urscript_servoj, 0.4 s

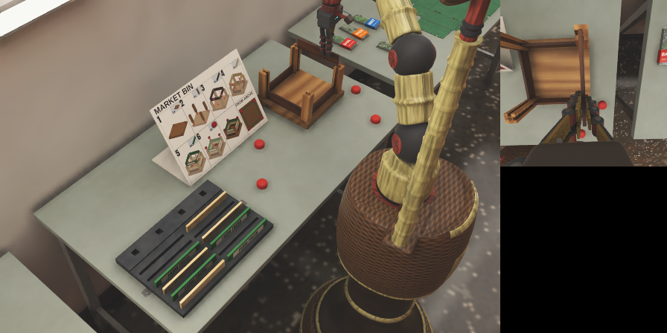R joints 46 34 23 68 -1 57 -36, 512 -502 1014, -4 1 -100, -15 -99 0, 7. Torso joints 290. Base. Camera -118 1140 2306, 34 -57 -75, -86 -50 0
servoj([0.7999, 0.5866, 0.4043, 1.1826, -0.0238, 0.9918, -0.6370])
rq_move(242)
set_torso([0.290])
set_base([0.000, 0.000, 0.0000])

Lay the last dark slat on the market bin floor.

servoj([0.7979, 0.5973, 0.4085, 1.1788, -0.0236, 0.9794, -0.6349])
rq_move(255)
